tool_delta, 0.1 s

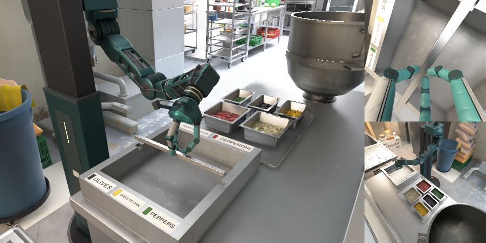R -18 461 705, -22 93 -29, 57 36 74, 17, tips 0 -23 153, 12 7 149, -12 7 149. Base. Camera 1446, 0 46 89, 100 1 0

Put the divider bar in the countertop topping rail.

R501502504500500500485t500512495i494496497m506496497 B500500500
